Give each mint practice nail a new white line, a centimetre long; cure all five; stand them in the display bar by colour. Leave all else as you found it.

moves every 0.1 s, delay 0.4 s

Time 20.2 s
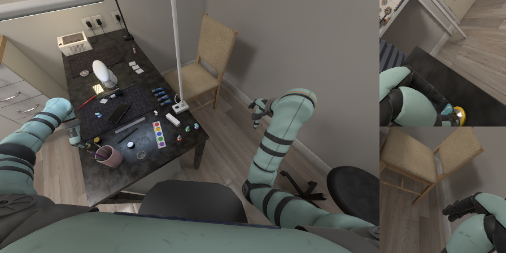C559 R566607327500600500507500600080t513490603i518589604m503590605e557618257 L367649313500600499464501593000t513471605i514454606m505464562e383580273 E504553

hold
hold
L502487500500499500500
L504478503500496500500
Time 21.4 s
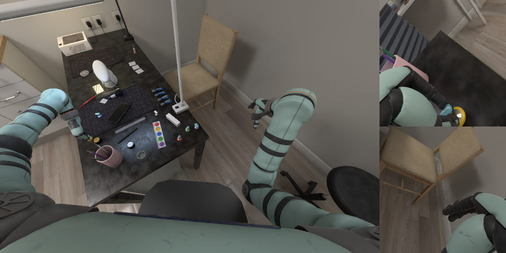C559 R566607327500600500507500600080t513490603i518589604m503590605e557618257 L373641321500600499443501582000t513471604i514455606m505463559e383575276 E504553

L517497518500483500500
L516498518501482500500
L516498518501482500500
L516498518500482500500
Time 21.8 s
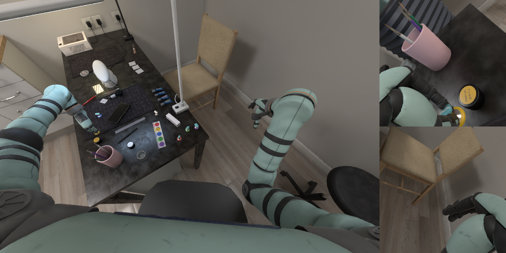C559 R566607327500600500507500600080t513490603i518589604m503590605e557618257 L379641329500600499423501564000t513471604i514455606m505463559e387576282 E504553

L516497518500482500500
L516497518501483501500
L516498517501483501500
L516498517501482500500
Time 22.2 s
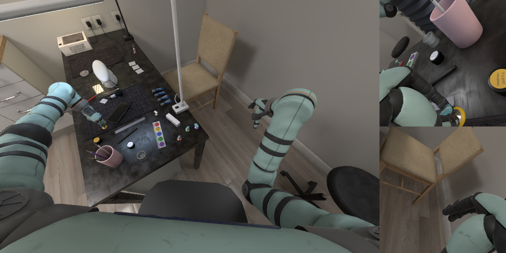C559 R566607327500600500507500600080t513490603i518589604m503590605e557618257 L386641338501600499409501541000t513471604i514455606m505463559e390576286 E504553

L516498518501482500500
L516498518501482500500
L517498518501483500500
L517498518501483500500
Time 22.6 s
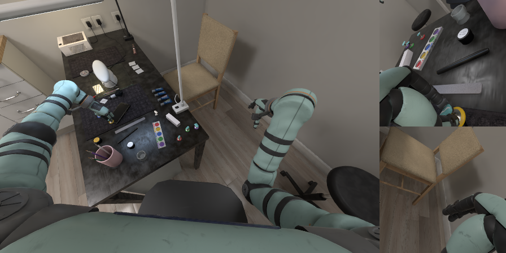C559 R566607327500600500507500600080t513490603i518589604m503590605e557618257 L393641346500600499401500515000t513471604i514455606m505463559e392577287 E504553

L516497518501482500500
L516497518501482500500
L516498518501482500500
L516498518501483500500
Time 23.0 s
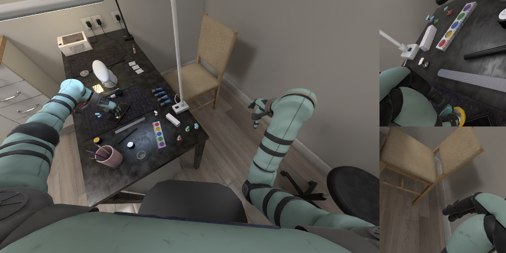C559 R566607327500600500507500600080t513490603i518589604m503590605e557618257 L400641355500600499401500488000t513471604i514455606m505463559e393578287 E504553

L516498518501483500500
L517498518500482500500
L517498518500482500500e505498506
L516498518501482500500
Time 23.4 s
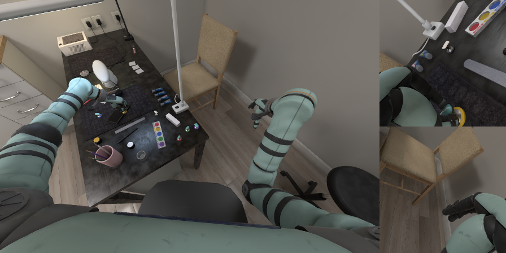C559 R566607327500600500507500600080t513490603i518589604m503590605e556618257 L407641364500600500408500461000t513471604i514455606m505463559e394579288 E504553

L515498518501483500500
L516499517501483500500
L516500518500482501500
L516501518500482501500t502496499m500500499
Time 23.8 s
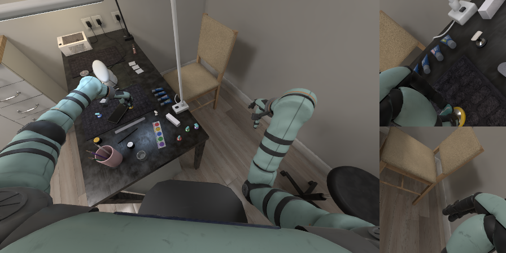C559 R566607327500600500507500600080t513490603i518589604m503590605e556618257 L413641371500600499420500440000t513471604i514455606m505463559e396579289 E504553

L516503517501482501500
L515505516501484500500
L510508510501490500500
L505512503500495501500
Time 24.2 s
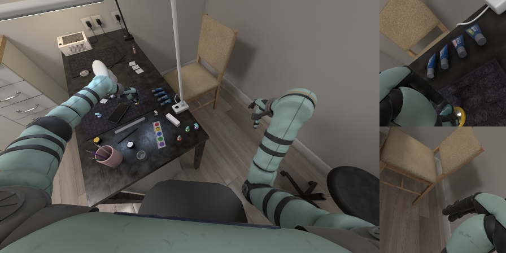C559 R566607327500600500507500600080t513490603i518589604m503590605e556618257 L420641381500600499442499419000t513471604i514455606m505463559e400579293 E504553

L502510500
L500506499
L500502498
hold
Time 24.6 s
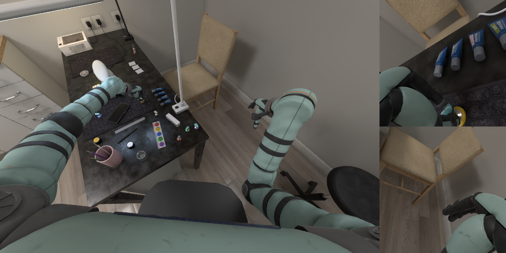C559 R565607327500600500507500600080t513490603i518589604m503590605e556618257 L425645387501600499458500409000t514471604i514455606m505463558e406579297 E504553

Lt500496499
hold
Lt499497499i500502499
Lt500499500i500501500
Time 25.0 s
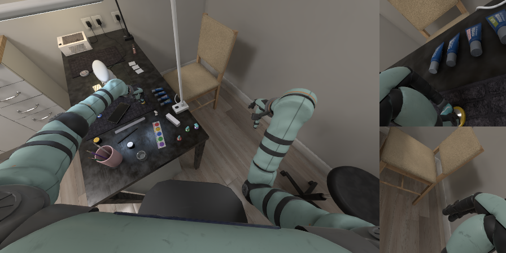C559 R566607327500600500507500600080t513490603i518589604m503590605e556618257 L425648387500600499459499409000t514471604i514455606m505463558e409581298 E504553

Lt500501500i500499500
Lt501502500i500499500
Lt501502500i500498500
Lt501503500i500497500
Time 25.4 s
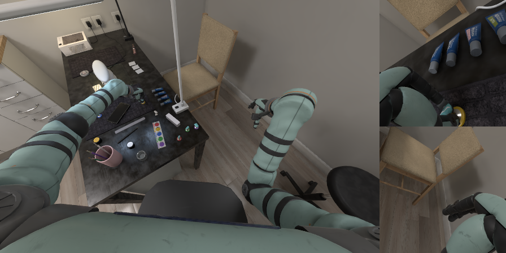C559 R566607327500600500507500600080t513490603i518589604m503590605e556618257 L425648387500600499459499409000t513471604i514455605m505463558e409581298 E504553

Lt500505500i499493500m500500501
Lt499507500i499490500m500500502
Lt499504500i499491500
Lm500500502
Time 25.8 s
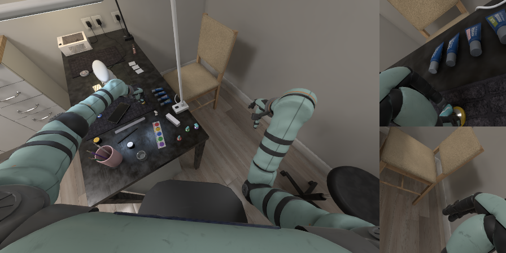C559 R566607327500600500507500600080t513490603i518589604m503590605e556618257 L425648387500600499459499409002t514473604i514453606m505463558e409581298 E504553

Lm500500502
hold
hold
hold
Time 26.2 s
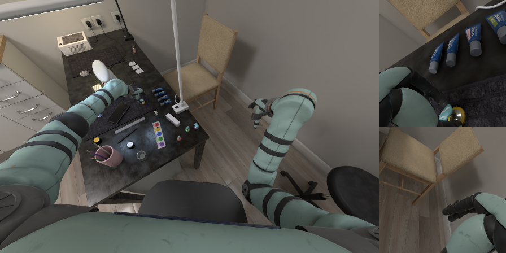C559 R566607327500600500507500600080t513490603i518589604m503590605e556618257 L425648387500600499459499409013t513479604i513444606m505463560e409581298 E504553

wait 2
L501496499
L501485499
L500473499
L497468499
L496471500
L497482500
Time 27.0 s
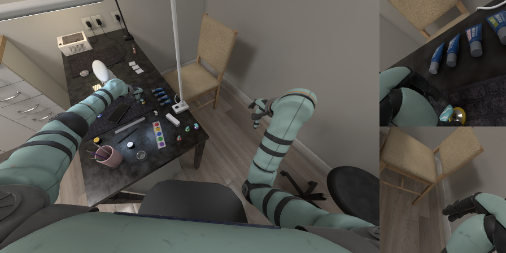C559 R566607327500600500507500600080t513490603i518589604m503590605e556618257 L426647387500600499459499409014t513479604i513442606m505463562e409581298 E504553

hold
L501497499
hold
L503498498t500501500i500499500
